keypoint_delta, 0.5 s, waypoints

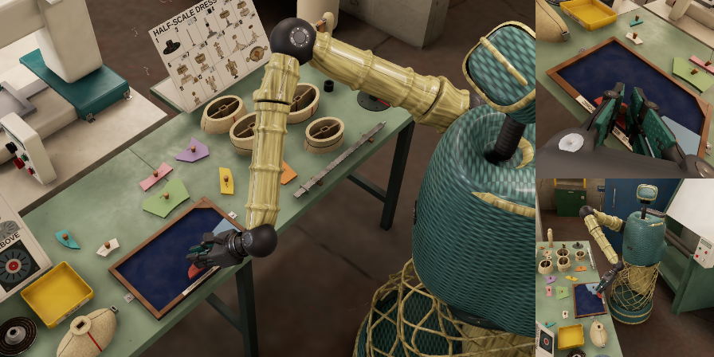R -211 1341 882, -72 65 23, 30 1 95, 14. Camera 2176, -2 76 65, 100 2 0

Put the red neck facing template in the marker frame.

R494511495504500510495500485
